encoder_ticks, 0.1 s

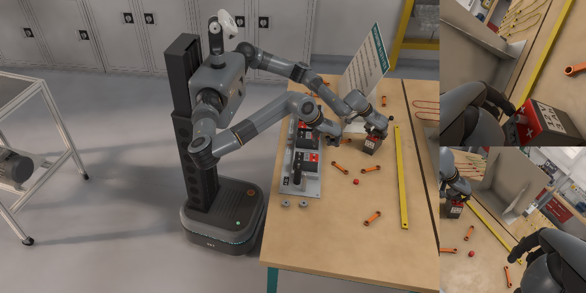R joints 58 88 -32 119 90 -73 29, 561 -251 303, 0 0 -100, 94 34 0, 38, tips 17 9 123, 27 84 125, 6 44 74, -13 41 66. L joints 61 32 -55 77 28 -72 36, 743 121 86, 12 32 -94, -97 22 -4, 26, tips 16 -16 123, 26 -74 125, 6 -44 72, -13 -40 64. Torso joints 579. Base. Camera 624 -1269 1229, -31 66 -68, 93 37 -7
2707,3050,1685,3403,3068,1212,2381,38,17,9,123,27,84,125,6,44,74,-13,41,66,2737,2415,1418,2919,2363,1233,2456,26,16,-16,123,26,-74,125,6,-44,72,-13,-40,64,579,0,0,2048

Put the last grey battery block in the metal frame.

2703,3055,1687,3408,3069,1215,2383,38,17,9,124,27,84,125,6,44,74,-13,40,66,2749,2430,1417,2939,2379,1218,2457,11,20,-49,114,23,-42,114,6,-44,69,-13,-40,61,580,0,0,2048
